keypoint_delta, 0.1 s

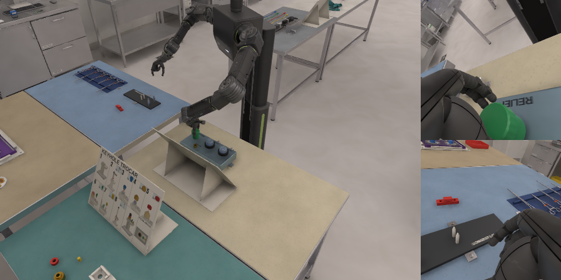R -360 933 1781, -4 88 -47, -100 0 9, 32, tips 13 8 104, 13 70 105, 5 37 62, -8 34 55, -18 33 50. L -101 1052 1331, 0 100 -1, -16 -1 -99, 53, tips 13 -6 105, 20 -71 105, 5 -71 105, -9 -34 52, -18 -33 47. Base. Camera 1154, -1 64 76, 100 2 0

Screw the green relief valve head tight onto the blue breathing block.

R500500500t500500500i500501500m500500500r500500500l500500499 L500500499537500510463498493t499499500i500500500m500500500r500500502l501500501 B500500500
